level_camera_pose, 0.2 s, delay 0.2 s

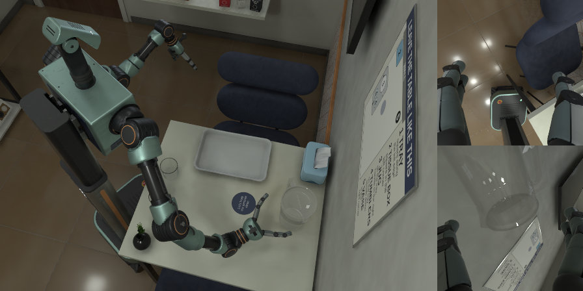R 211 1416 527, 86 -21 47, -51 -31 80, 126, tips 0 -86 139, 12 84 141, -12 85 140. L -191 1433 1348, 32 95 2, 69 -22 -69, 126, tips 0 75 145, 12 -74 147, -12 -74 147. Base. Camera 1580, -1 86 51, 100 1 0
R553854382586479547449469580126t500500500i500500500m500500500 L452858587532595502569478431126t500500500i500500500m500500500 B500500500

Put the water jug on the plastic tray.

R554863377579507561439499579126
